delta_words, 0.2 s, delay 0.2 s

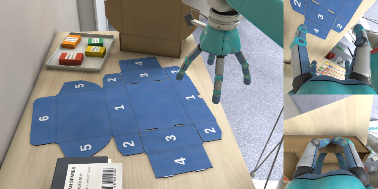R 106 521 1137, 1 100 1, 52 0 -85, 9, tips 0 -11 124, 12 0 124, 0 12 124, -12 0 124. L 159 364 534, 0 100 0, 11 0 99, 126, tips 0 73 123, 73 0 123, 0 -73 123, -73 0 123. Base. Camera 573, 0 61 79, 100 0 0

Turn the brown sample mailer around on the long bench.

R up 2 near 1 close 9t500508497i490500496m500490496r510500496 L right 0 tipaway 0
